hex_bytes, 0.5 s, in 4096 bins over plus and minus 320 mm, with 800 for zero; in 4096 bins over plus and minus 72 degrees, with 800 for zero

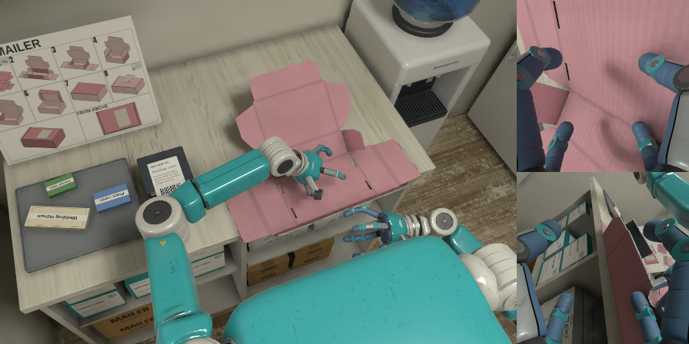R 251 1001 444, -99 4 -13, -13 -18 98, 89, tips 0 -53 123, 53 0 124, 0 49 123, -53 0 124. L 195 1000 614, 62 74 25, -22 48 -85, 87, tips 0 48 123, 53 0 123, 0 -52 123, -53 0 124. Base. Camera 1901, 2 85 52, 100 -2 0

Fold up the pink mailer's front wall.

8258D38107EC77C8BA38380080080080080080080080F7FF8008008007FE7FF80180080080032F8008217FA800800800800800800800800800800800800
